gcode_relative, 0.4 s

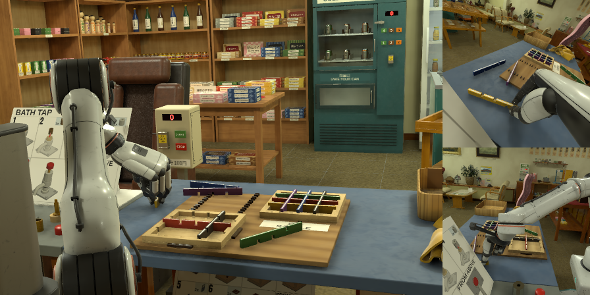R 650 289 24, 30 9 -95, 33 -95 1, 0, tips 21 56 177, 23 78 178, 9 61 96, -14 58 85, -30 58 77. Base. Camera -547 -558 464, 86 46 -21, 46 -89 -5

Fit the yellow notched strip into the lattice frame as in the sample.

G91 G1 X0.6 Y-0.2 Z27.9 A0.0 B0.0 C0.0 S0.6
M100 (middle) 0.1 1.1 -3.5
M100 (ring) -0.8 0.8 -2.6
M100 (little) -0.5 1.1 -2.9
